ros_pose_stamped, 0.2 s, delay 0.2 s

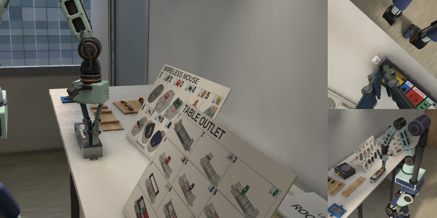R 346 -32 64, 0 0 -100, -82 57 0, 8. Base. Camera 142 -1212 502, 34 90 -27, 94 -34 3
pose: {position: {x: 0.3465, y: -0.0324, z: 0.0639}, orientation: {x: -0.462, y: 0.887, z: -0.001, w: 0.001}}
gripper: {position: 0.0076}
base: {forward: 0.0000, left: 0.0000, turn_left: 0.000}

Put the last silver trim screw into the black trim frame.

pose: {position: {x: 0.3472, y: -0.0333, z: 0.0638}, orientation: {x: -0.019, y: 1.000, z: -0.002, w: 0.004}}
gripper: {position: 0.0000}
base: {forward: 0.0001, left: -0.0001, turn_left: 0.000}
